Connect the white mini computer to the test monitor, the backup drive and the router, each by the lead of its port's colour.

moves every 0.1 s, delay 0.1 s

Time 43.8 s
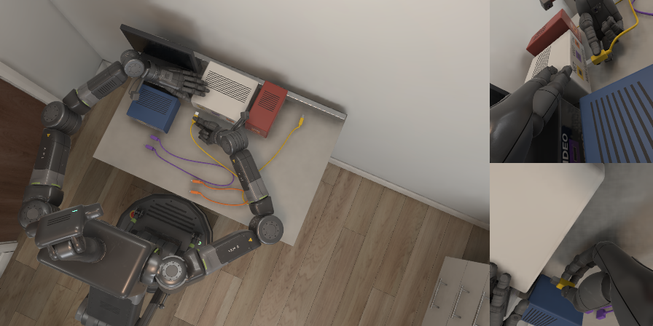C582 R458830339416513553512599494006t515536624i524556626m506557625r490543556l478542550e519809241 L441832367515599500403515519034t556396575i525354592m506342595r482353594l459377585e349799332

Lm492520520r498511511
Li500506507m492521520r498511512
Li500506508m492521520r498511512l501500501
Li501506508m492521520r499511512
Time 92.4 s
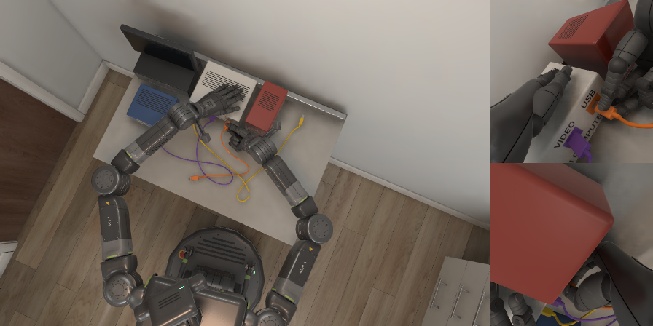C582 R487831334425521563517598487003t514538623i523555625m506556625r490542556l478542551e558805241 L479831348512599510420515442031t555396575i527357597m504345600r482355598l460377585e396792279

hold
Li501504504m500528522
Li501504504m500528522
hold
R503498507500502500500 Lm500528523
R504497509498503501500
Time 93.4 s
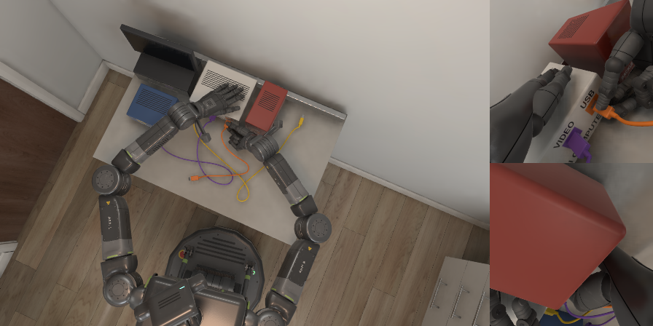C582 R487831335425522563513597481003t513538623i523556625m506556625r490542556l478542551e556805242 L479831348511599510420515441030t555396575i526357597m503345600r482355598l460377585e396792279

R506497509503501499500 Li502503504r502503503
R503499504506499497500
R502500502507499497500 Lm503530524
Li502504504r502502503
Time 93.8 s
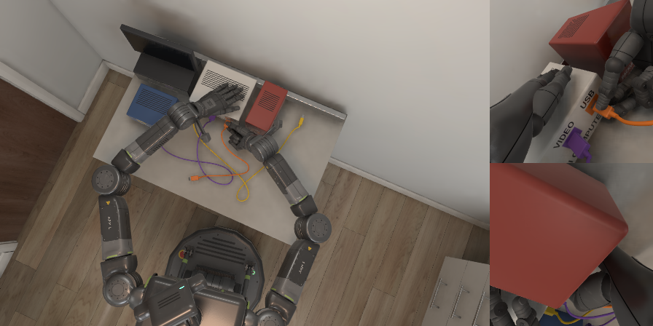C582 R487831335425521562515598485003t513538623i523556625m506556625r490542556l478542551e557805242 L479831348511599510421515441031t555396575i527357597m503345600r482355598l460377585e396792279

hold
R503498503501500500500
Li501503503r501502502
hold
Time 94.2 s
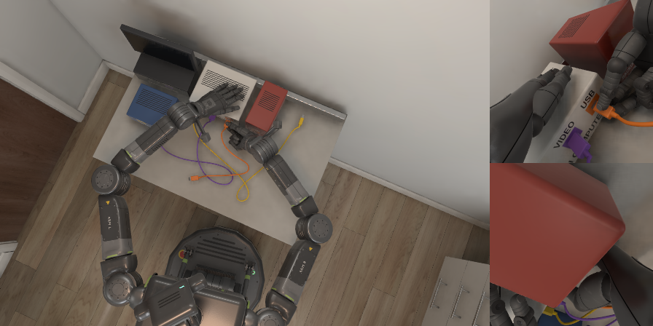C582 R487831335424520562516598488003t514538623i523556625m506556625r490542556l478542551e558805241 L479831348512599510421515441030t555396575i527357597m504345600r483355598l460377585e396792279

hold
R501499502 L498521497m503530524
R500500501500500500500 L499521498
Lr500502502
hold
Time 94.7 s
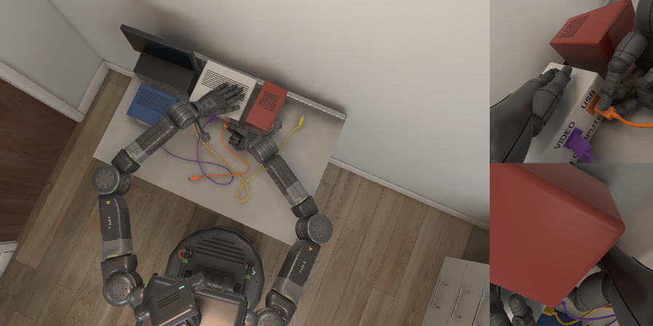C582 R487831335424520562516598488003t514538623i523556625m506556625r490542556l478542551e558806241 L479831348512599510421516441030t555396575i528357597m505346601r483356598l460377585e396792279

Lm502530523
hold
Li500502502
Rt504529486i497484493m499485492 Lr499501501
Rt501500500i500499500m500499500
Rt500499500i500501500m499501500 Li499501502
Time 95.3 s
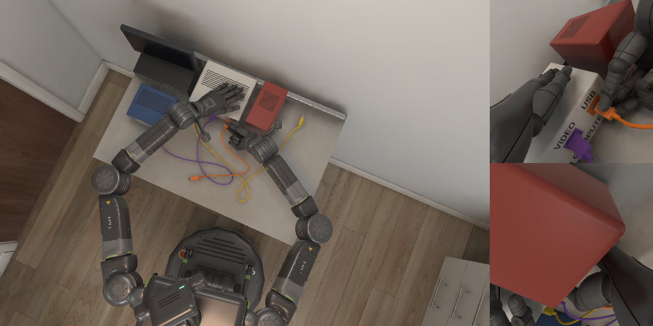C582 R487831334424520562516598488005t515537623i524556626m508557625r490542556l478542551e558806241 L480831348512599510421516441029t555396575i527358598m504346601r483356598l460377585e396792279

Rt500499500i500501500m499501500
Rt500499499i500502499m499502499 Li499501501
Rt500498499i499502499m500502499 Lr499500501
Rt500496500i499505500m500505500r500500503l501498502
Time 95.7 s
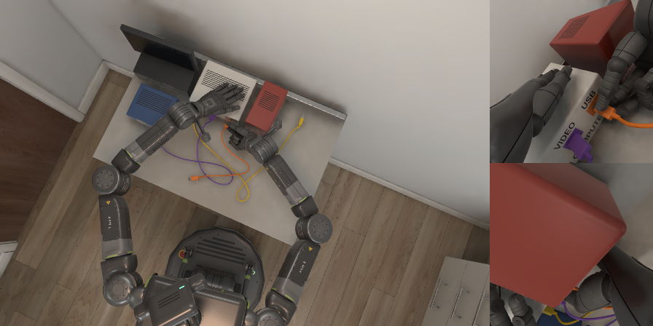C582 R487831335424520562516598488010t514534623i523559625m506559625r490542556l478542551e558805241 L480831349512599510421516441030t555396575i527357597m504346601r482355598l460377585e396792279

Rt501496501i500504500m500505500r500499504l500499503 Lm502529523r499501501
Rt501498501i501502500m500505500r500497504l500498505 Lr500503503
R501502500m500505501r500499505
R500502499500499498500r500500504l500500503 Lm502529523r500500499
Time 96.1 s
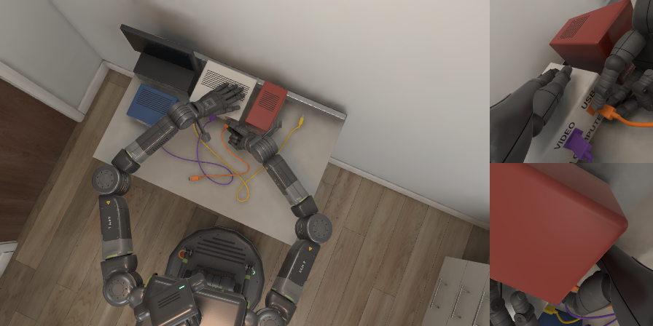C582 R487831335424520562516598488017t515531624i524563625m506562624r490540562l478540556e557805242 L480831348512599510420516442030t555396575i527357597m504346601r482355598l460377585e396792279

R499502496500498495500r500501503l501500502
R498501494499497492500m500504501r500500502
R497500493499496491500m500504501r500500502l500500501 Li499501501r500501501
R498499495499497493500l500500501 Lr500500501
